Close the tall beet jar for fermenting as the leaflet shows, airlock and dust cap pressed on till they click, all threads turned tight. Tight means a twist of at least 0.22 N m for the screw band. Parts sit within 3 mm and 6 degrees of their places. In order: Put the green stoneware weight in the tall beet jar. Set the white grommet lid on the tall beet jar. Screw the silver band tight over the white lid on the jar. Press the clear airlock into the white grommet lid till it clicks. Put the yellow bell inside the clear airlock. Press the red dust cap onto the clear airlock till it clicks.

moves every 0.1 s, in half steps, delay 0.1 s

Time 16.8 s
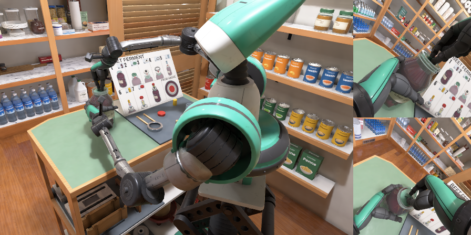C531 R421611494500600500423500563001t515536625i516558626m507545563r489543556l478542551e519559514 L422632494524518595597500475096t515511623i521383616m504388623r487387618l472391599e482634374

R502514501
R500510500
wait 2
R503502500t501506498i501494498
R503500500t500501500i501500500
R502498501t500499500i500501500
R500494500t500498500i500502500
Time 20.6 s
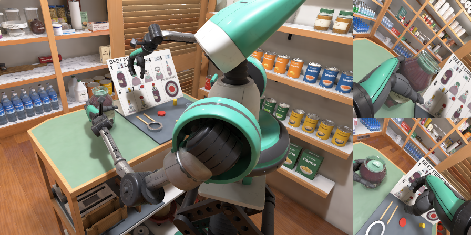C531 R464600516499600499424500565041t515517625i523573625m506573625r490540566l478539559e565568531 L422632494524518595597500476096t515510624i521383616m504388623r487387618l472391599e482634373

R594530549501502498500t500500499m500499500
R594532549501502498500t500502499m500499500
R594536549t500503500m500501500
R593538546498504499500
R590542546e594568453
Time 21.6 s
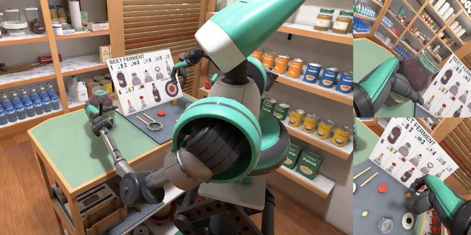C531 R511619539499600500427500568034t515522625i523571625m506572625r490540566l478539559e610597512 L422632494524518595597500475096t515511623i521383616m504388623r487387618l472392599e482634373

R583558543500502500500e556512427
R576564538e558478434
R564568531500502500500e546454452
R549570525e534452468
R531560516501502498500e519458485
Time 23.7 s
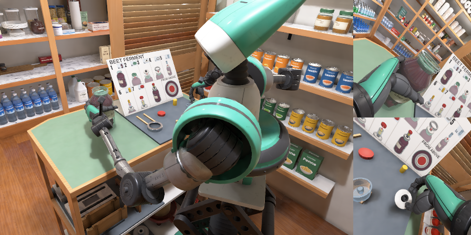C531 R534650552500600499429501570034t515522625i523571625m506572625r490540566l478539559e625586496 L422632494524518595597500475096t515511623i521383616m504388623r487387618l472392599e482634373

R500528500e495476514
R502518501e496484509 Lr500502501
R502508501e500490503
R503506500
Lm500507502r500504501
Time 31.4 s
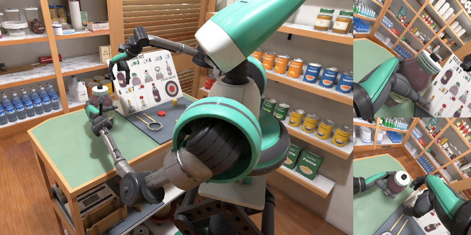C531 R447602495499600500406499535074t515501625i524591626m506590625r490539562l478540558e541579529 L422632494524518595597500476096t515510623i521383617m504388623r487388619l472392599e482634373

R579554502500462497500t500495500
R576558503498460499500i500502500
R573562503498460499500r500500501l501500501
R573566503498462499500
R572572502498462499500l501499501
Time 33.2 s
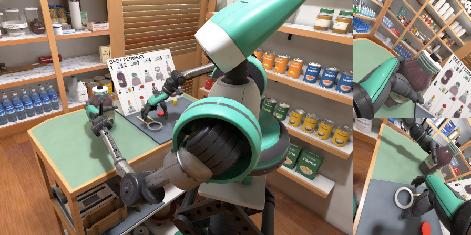C531 R482647495500600500404500473086t515496625i524597625m506597625r490540566l479539560e583578529 L422632494524518595597500476096t515510623i521383617m504388623r487388619l472392599e482634373

hold
R495518496
R489536494
R492542497
R498538499 L503500502
R500530500
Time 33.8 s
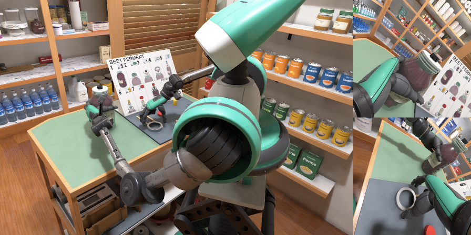C531 R481653495501600500404500473086t515496625i524597625m506597625r490540566l479539560e580581530 L422632494524518595597500476096t515510623i521383617m504388623r487388619l472392599e482634374

R500520500
R502510501
hold
hold
R502500501t500502500i500497500m500496500
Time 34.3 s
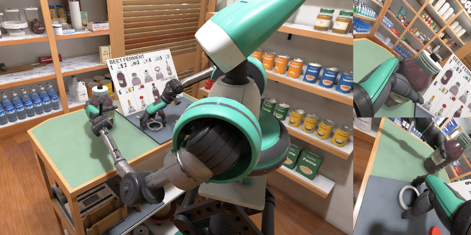C531 R481657494500600499404500473086t515496625i524596625m506597625r490540566l479539560e579582530 L422632494524518595597500476096t515510623i521383617m504388623r487388619l472392599e482634374

Rt500504500i500494500m500494500
Rt500504500
Rt500504500i500494500m500494501
Rt500504500i500494500m500494501
Ri500494500
R502500501t500501500i500499500m500495500
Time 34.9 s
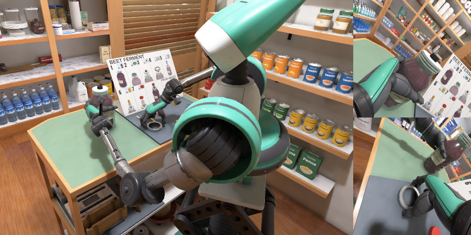C531 R481657494500600500404500473074t515502625i524588625m506593625r490540566l479539560e579582530 L422632494524518595597500476096t515510623i521383617m504388623r487388619l472392599e482634374

Rt500499500m500495500
Rm500495500
Rm500495500
hold
R502496501m500495500
R502476501m500495500
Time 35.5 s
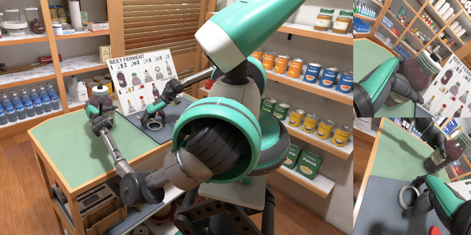C531 R481657495500600500404500473073t515500624i524588625m506588625r490540566l479539560e579582530 L422632494524518595597500476096t515510623i521383617m504388623r487388619l472392599e482634374

R500452500i500499500m500500499
R498426499t500510500i500495500m500497499r500501499l500500499
R493408500t501520500i499490500m500493499r500500497l500500497 Lt499493502i501502501m499506501l500502501
R488398499500502500500t501526500i499488500m500489499l501500497
R483394499t501523500i499488500r500500497
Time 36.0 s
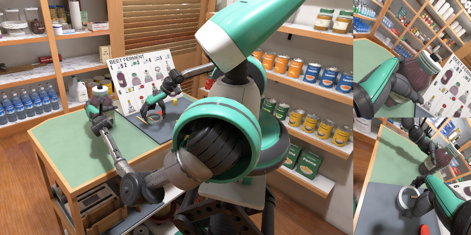C531 R480640495500600500404500473069t515503624i524587625m506586625r490540564l479539558e582578529 L422632494524518596597500476096t515511623i521383617m504388623r487388619l472392600e482634374

R474392501498504499500t501524499i499486499m500487498r500500497l501501497
R464394500498504499500
R452402501500504500500r500500497
R440410499r500500497l500500498e419502511
R423426499500504500500
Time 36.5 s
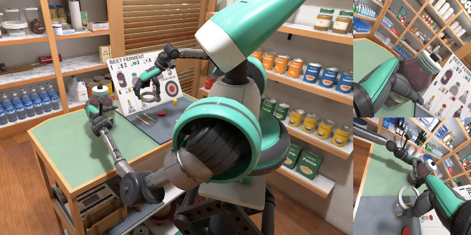C531 R472615495500600500403500476068t515503625i524586625m506585625r490540561l479540555e573579531 L422632494524518596597500476096t514511623i521383617m503388623r487388619l472392600e482634373

R409442501500504500500t501525498r500501497l500500498
R399464501500504500500
R394476500
R390488499502504501500r500501499l500501499
R392492500
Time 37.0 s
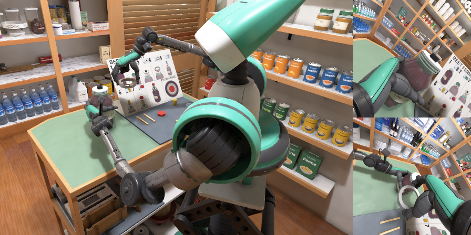C531 R445601495501600499402501479068t515503624i524586625m506585625r490541557l479540552e540579529 L422632494524518596597500476096t514511623i521383617m503388623r487388619l472392600e482634374

R399498501500504503500
R410506502r499501499l500501499
R434518500e452490474
R459526501e481476488
R482518504e497478498 Lt501493502
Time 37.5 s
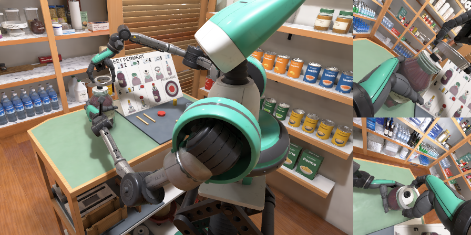C531 R422602494501600499402501481068t515503624i524586625m506585625r490542556l478542551e523576521 L422632494524518596597500476096t514511623i521383617m504388623r487388619l472392600e482634374

Re502490501
R502502504
hold
hold
hold
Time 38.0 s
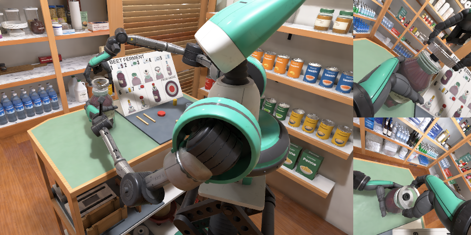C531 R420604495500600499402500482068t515503624i524586625m506585625r490542556l478542551e524575521 L422632494524518596597501476096t515510623i521383617m504388623r487388619l472392600e482634374

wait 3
R503500500
hold
Lt499493501i499502500m500506501
R500498500
R500500500
R498506496
R496516492 Li500500501
R498518493 Lm500506502
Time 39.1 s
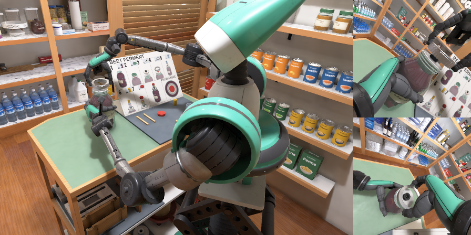C531 R420605495500600499402500482068t515503624i524586625m506585625r490542556l478542551e523575521 L421632494524518595597500476096t515507624i520385617m504389623r487388619l472392600e482634374

R500516497
R502514501 Lt499497501
R502512501 Li500502501m500506501
R502508501
hold
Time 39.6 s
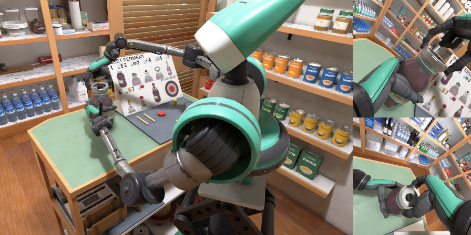C531 R420609494500600499402500482068t514503624i524586625m506585625r490542556l478542551e523577521 L421632494524518596597500476096t514508624i520384617m504389624r487388619l472393600e482634374

hold
R503502500501538498500
R503502500501576498500
R503502500500592500500
R501502498500594500500
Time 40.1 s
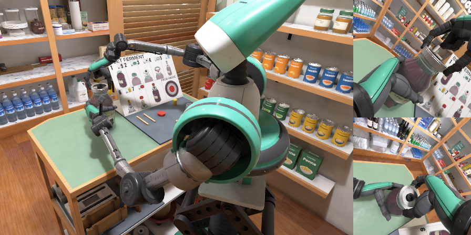C531 R420609494500600499400500508068t514503624i524585625m506585625r490542556l478542551e523575521 L421632494524518595597500476096t514508624i520384617m504389623r487388619l472393600e482634374

R501500498501596498500t504525499r500501500
R500500497501596498500
R500500497501596498500
R500498497501594498500
R497498498501594498500
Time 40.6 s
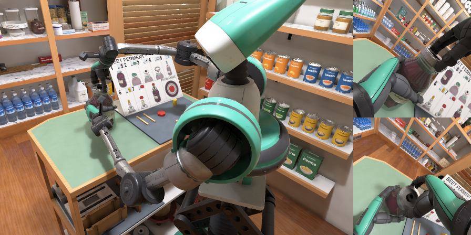C531 R420609494499600499448501586068t513502624i524585625m506585625r490543556l478542551e509571509 L422632494524518595597500476096t514508624i520384617m504389623r487388619l472393600e482634374

R498498496501594498500e440484417
R498498496501594498500t507526499i499488500e442474405
R497498498502588501500e449472403
R497496498502556501500 Lt501495502l500501501
R497496498500522500500
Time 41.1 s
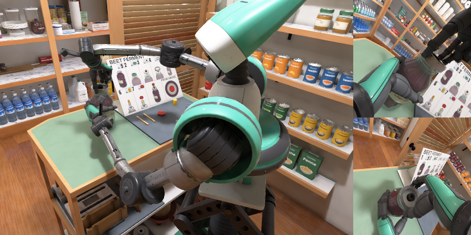C531 R420610494500600500526500596068t512503624i523586625m506585625r490543556l478542551e496567488 L422632494524518595597500475096t514508624i520384617m504389623r487388619l472393600e482634374

hold
Li501501500m500506501
Rt505519500i499490500m500490499
R496496499t502506501i500497500m500497500
Rt500499500i500501500m500501500
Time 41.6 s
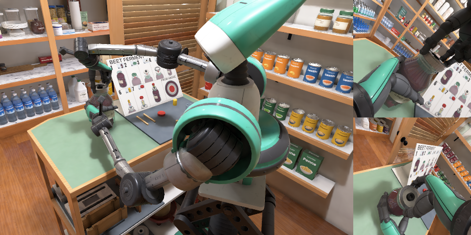C531 R420610494500600500530500595068t514503624i523586625m506586625r490543556l478542551e496567487 L422632494524518595597500475096t515511623i521383617m504388623r487388619l472392600e482634373

R498496499t500499500i500501500m500501500
R501496498499494502500t500498500i500502500m500501500
R500496500499462502500t501498500i500502500m500501500e529472545
R500498503500428500500t501494500i500507500m501506499r500499501l500499501
R503500502500410500500t501496500i500508500m501509499r500499504
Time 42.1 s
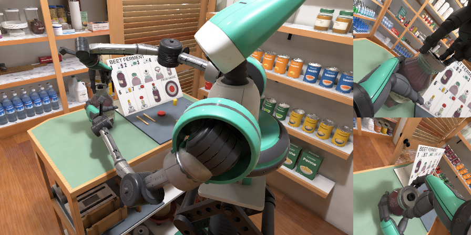C531 R420609494499600500512500599075t513500624i523590625m505589626r490543556l478542551e501562495 L422632494524518595597501475096t515511623i521384617m504388623r487388619l472392600e482634373

R502502501500406500500t501498500i500506500l501498505
R502500501498408499500m500503500r500499507l501499504
R502500501498408499500
R500498500499406502500r500499505l501499503
R500498500499406502500r500500502l501499503
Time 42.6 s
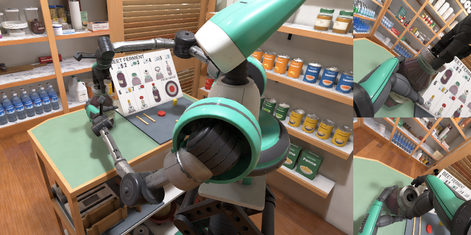C531 R420609494500600500433500574085t514497624i523597625m506597625r490541564l478540556e517563514 L422632494524518595597501475096t515511623i521384617m504388623r487388619l472392600e482634373

R500498503497408500500r500500502
R500500503497408500500l500500502
R499500502497406500500
R499498502499412502500
R498498503499446502500
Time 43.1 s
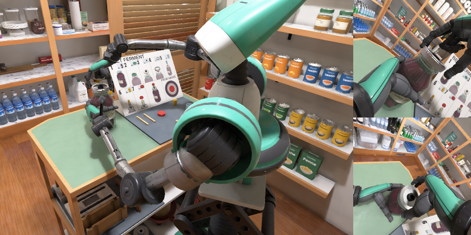C531 R421609494500600500400500498085t515497624i523597625m506597625r490541566l479539559e525569521 L422632494524518595597501475096t515511623i521384617m504389623r487388619l472392600e482634374

R498500503499480502500
hold
hold
Rt500502500i501498500m500497500 Lt501489503i499502501r500504501
Rt500504500i501495500m500495500 Lt501480504i499506503m500509502r500505501
Rt500504500m500495500 Lt501479504
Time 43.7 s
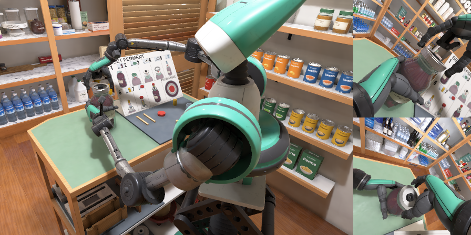C531 R420609494499600500402499481082t515498625i524596626m506595625r490541566l479539559e525570521 L422632494524518595597501475096t515511623i521384617m504389623r487388619l472392600e482634374

Rt500504500i500496500m500495500 Lt501479504
Rt500504500i500495500m500495500 Lm500509501l500502501
Rt500499500m500495500 Li500505502m500510501
Rt500499500i500495500m500495500
Ri500495500m500495500
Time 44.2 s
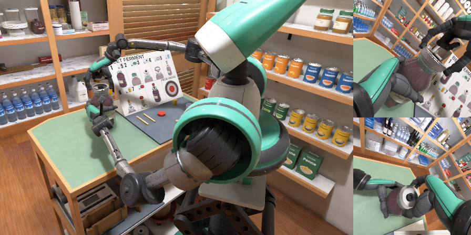C531 R420609494499600500402499482072t515500624i524588625m506587625r490541566l479539559e525570522 L422632494524517595597501475096t515508624i521386618m504389623r487388619l472393600e482634373

Rt500501500i499500500m501500500
Rt501510501i499497500m500496500r500500499l500500499
Rt501520500i499493500m500493499r500500497l501500498
Rt501525499i499488500m500489498l501500497
R500500500500506500500m500489498r500500497
R500500500498538499500t501523499i499487500m500487498r500500497l501501497
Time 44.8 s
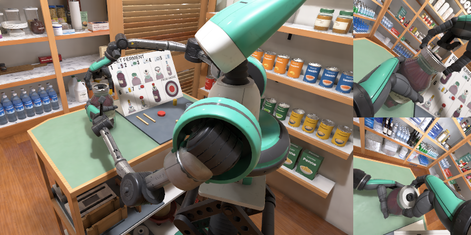C531 R420609494500600500402499482068t515503625i524587625m506586625r490541564l479539557e525570522 L422632494524517595597501475096t515508624i521386618m504389623r487388619l472393600e482634373

R500500500498574499500i499487499
R500500500501590498500r500500497l500500498
R500498497503594500500r500500497l500500498
R500498497502594501500
R500498497502594501500t502524499r500501497l500501498
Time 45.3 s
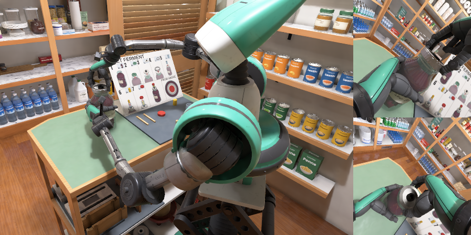C531 R421609494500600499413500549068t514503625i524586625m506586625r490540560l479539553e522565519 L422632494524517595597501475096t515508624i521386618m504389623r487388619l472393600e482634373

R498496499501594498500
R498496499501594498500
R498496496503594500500
R500496497503594500500t504524499r500501499l500501499 Lt499482503i500504502
R500496497500594500500e440500411
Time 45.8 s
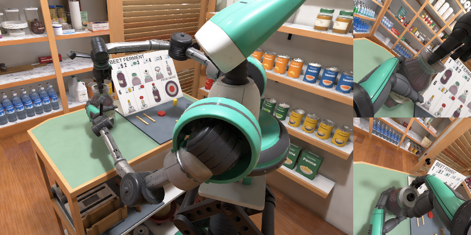C531 R421610494499600500488500599068t513503625i524586625m506586625r490541557l479540552e504563500 L422632494524517595597501475096t515507624i521386618m504389623r487388619l472393600e482634373

R500496497500588500500
R498494496500556500500t505524499r499501499l500501500e465502433
R498494496500522500500
hold
hold
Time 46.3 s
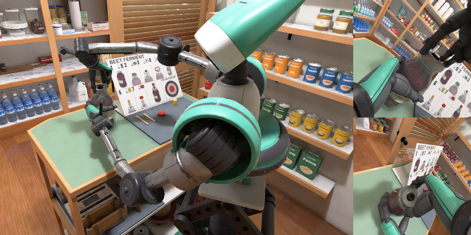C531 R421610494499600500531500595068t514503625i524586625m506586625r490543556l478542551e497563488 L422632494524517595597500475096t515506624i520385618m504389623r487388619l472393600e482634374

Rt504518500i499491500m500490499
Rt501506500i500497500m500497500 Lt498484503r500506502
Rt500499500i500501500m500501500
R498498499500494500500i500501500m500501500
R498500499500462500500t500498500i500501500m500501500
R498502499500426500500t500497500i500502500m500501500
R500500500500410500500t500494500i500507500m501506500r500499501l500499501 Li501504501
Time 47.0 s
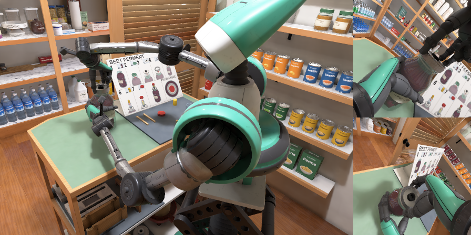C531 R420609494499600500513500599073t513501625i524589625m505589626r490543556l478542551e501561495 L422632494524517595597500475096t514509624i521385618m504389623r487388619l472393600e482634374

R502500501498406499500t501495500i500508500m501509499r500500503l500500503
R500500500498406499500t501498500m501507500r500499504l500499504
R500500500498406499500t501501500i500502500m500503500r500499507l501498506
R499500502500408500500t501501500
R499500502497408500500m500499500r500499504l501499502
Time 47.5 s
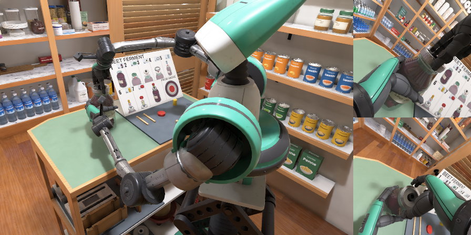C531 R420609494500600500433500574085t514497625i524597625m506597625r490541562l478540556e517561514 L422632494524518595597500475096t514509624i521386617m504389623r487388619l472393600e482634374

R500502500497406500500r500499503l500500502
R499500502497406500500
R500500503497408500500
R498500503497414500500l501500501e513524513
R498500503499444502500
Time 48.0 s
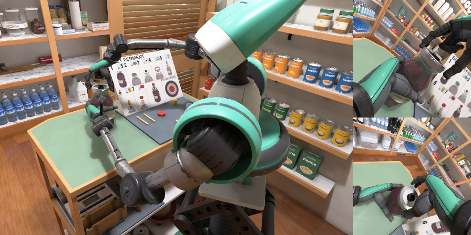C531 R421609494500600500400500498084t515497625i524597625m506597625r490540566l478540559e525567521 L422632494524518595597500475096t514509624i521386617m504389623r487388619l472393600e482634374

hold
hold
Lt500481503i500502501
hold
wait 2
R498502499
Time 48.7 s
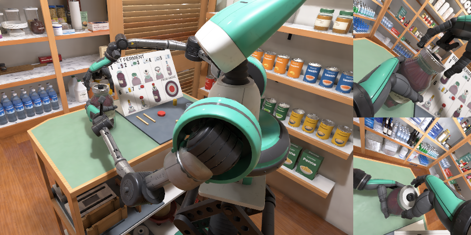C531 R420609494500600500402500482084t515497625i524597625m506597625r490540566l479539559e525568521 L422632494524518595597501475096t515506624i521386617m504389623r487388619l472393600e482634374

hold
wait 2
Rt500504500i500495500m500495500
hold
Rt500504500i500495500m500495500
Rt500504500i500495500m500495500
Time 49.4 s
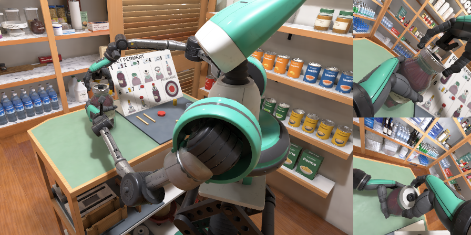C531 R420610494500600500402500482077t515500625i524592625m506592625r490540566l479539559e525568521 L422632494524518595597501475096t515506624i521386617m504389623r487388619l472393600e482634374

Rt500499500i500495500m500495500 Lt500485503i500503502m499511502r501507502l501502502
Ri500495500m500495500
Ri500495500m500495500
Ri499500500m500495500
Rt500501500i500499500m500499500 Lt500482503i500502501m500509501r500505502l500501501
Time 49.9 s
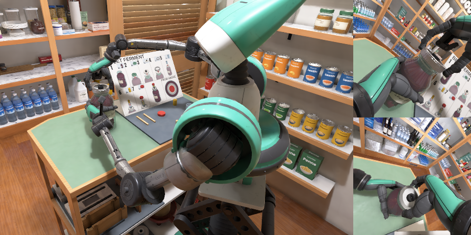C531 R420610494500600500402500482072t515500625i524587625m506586626r490540566l479539559e525568521 L422632494524518595597501475096t515508624i521386618m504390624r488389619l472392600e482634374

R502500501t500510501i499496500m500496499r500500499l500500499
Rt501519501i499491500m500492499r500500497l500500497
Rt501524500i499488500m500488498 Li500503501m500510501r500507502l500503501
R499500502500520500500r500500497
R499500502500556500500t501523499i499488499m500488498r500500497l501501498
R500500500500584500500l501501498
R500498500500594500500r500500497l501501498
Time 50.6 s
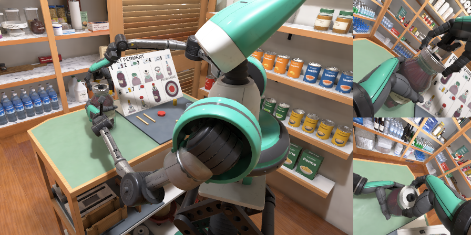C531 R420610494500600499400500508068t515502625i524585626m506585625r490540562l479540556e525565520 L422632494524518595597501475096t515507624i521387618m504390624r487390620l472392600e482634373

R500498500502594501500r500500497l500500498
R498498499503594500500e450472454 Li500501500m499509501r500505501l501502501
R498496499501594498500r500501497l500500498
R500496497501594498500
R498496496502594501500
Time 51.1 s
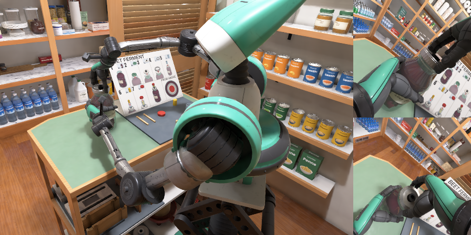C531 R421610494500600499441501581068t513502625i524585625m506585625r490540558l478541553e512560509 L422632494524518595597501475096t515507624i521387618m504390624r487390620l472392600e482634373

R498496496502594501500t504523499r500501499l500501499
R498494496501594498500
R498494496501594498500
R499494494500572500500t506523500r500501499 Lt498483503
R499494494500536500500
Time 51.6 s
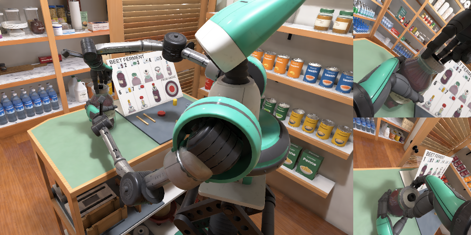C531 R420610494499600500522500598068t513502624i524585625m506585625r490541557l478542552e497563489 L422632494524518595597501475096t516507624i521386618m504390624r487390620l472392600e482634373

hold
Lt496483503
R500496497
Rt502511500i499494500m500494499
R498494496t499500500i500500501m500499500
Rt500499500i500501500m500501500
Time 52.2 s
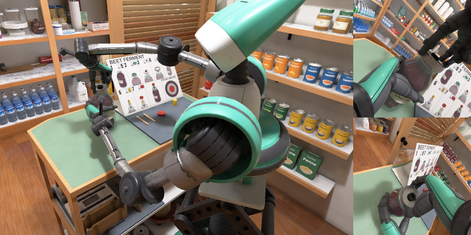C531 R420610494500600501531500595069t514503625i524586625m506586625r490542556l478542551e496563487 L422632494524518595597501475096t515509624i521386618m504390624r487389619l472392600e482634373

R500498497t500498500i500501500m500501500
R500502497498478499500t501498500i500501499m500501499
R497502498498442499500t501497500i500502500m500501500
R498502499498416499500t501495500i500509500m501508500r500500503l500499501
R500500500500408500500m501509500r500499504l501497503
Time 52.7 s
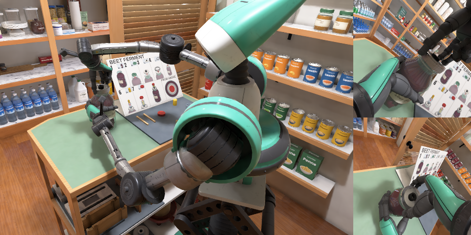C531 R420610494500600500512500599075t514500625i524589625m505590625r490542556l478542551e499562493 L422632494524518595597501475096t514509624i521386618m504390624r487389619l472392600e482634374

R502500501500406500500t500499500i500505500m501506500r500497505l501498505
R500500500498406499500t500501500m500501500r500499506l500499503
R500500500498408499500l500500502
R500500500497408500500r500501503l500500502
R500500500497406500500r500500502
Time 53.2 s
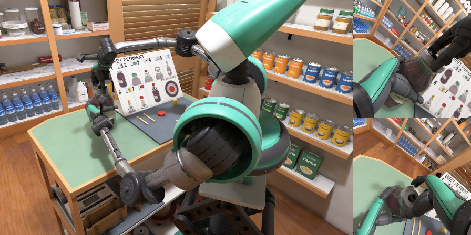C531 R420610494500600500427500568085t515497625i524597625m506597626r490540564l478539556e518561515 L422632494524518595597501475096t514509624i521387618m504390624r487389619l472392600e482634374

R500500503497406500500
R499500502497406500500l500500502
R499500502497406500500r500500501
R498500503499428502500
R498500503499464502500
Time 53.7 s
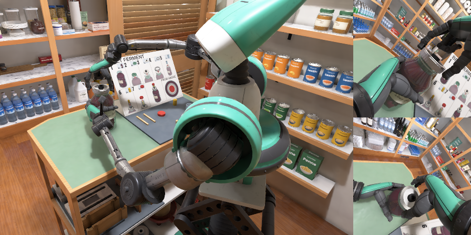C531 R421610494500600500400500490084t515497625i524597625m506597626r490540566l478539559e525568521 L422632494524518595597501475096t514509624i521387618m504390624r487389619l472392600e482634374

hold
Lt498480503i501500500m500509501r500504502
hold
Rt500504500i500495500m500495500
hold
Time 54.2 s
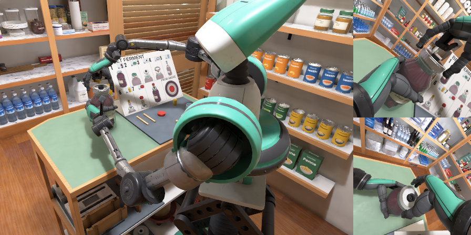C531 R420610494500600500402500481083t515498625i524596625m506596626r490540566l478539559e525569521 L422632494524518595597501475096t514507624i521386618m504390624r487389620l472392600e482634374

Ri500495500 Li499501501l500503502
Rt500499500i500495500m500495500
Rt500498500i500495500m500495500
Ri500495500m500495500
Ri500495500m500495500
